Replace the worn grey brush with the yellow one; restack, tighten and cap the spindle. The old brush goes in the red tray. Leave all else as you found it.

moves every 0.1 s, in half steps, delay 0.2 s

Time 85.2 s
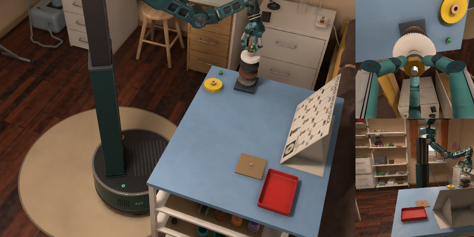C545 R597825702499600500432499573031t500476652i521512652m480511651e522786696

R502502498500400498500i478487488
R502500500500440498500i478487488
R502500500500480500500i478487488
hold
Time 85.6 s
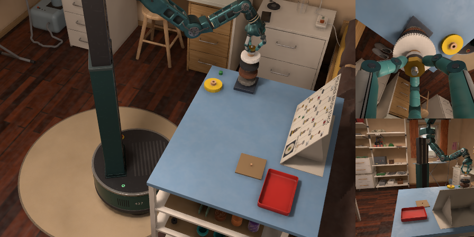C545 R596825702500600500400500507030t500476652i521512652m480511651e518792690

hold
Rt500512495i485490492m514492493
R502502500500510500500t500504498i495497498m504497498
R502502500500548500500t500499500i501500500m499500500
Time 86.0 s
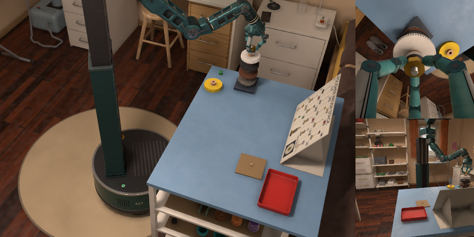C545 R597825702500600500400500504030t500476652i521512652m480511651e518792690

R502502500500590500500t500499500i501501500
R502502500500610500500t500498500i501501500m499501500
R502502500500612502500t500498500i502501500m499501500
R500502500498610502500t500494500i505503500m495503500
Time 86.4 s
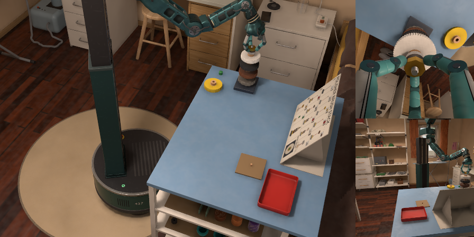C545 R597825702500600501417500556035t500474652i523513652m478513652e521788695

R500502500498608500500t500494500i505503500
R500502500498596500500t500496500m495503500
R502502500500582500500
R502502500500570500500
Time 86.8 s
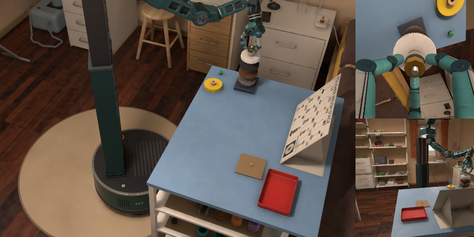C545 R597825702500600500481500598046t500468652i527516652m474515652e530774700

R500500500500542502500
hold
R500502500500502500500
hold
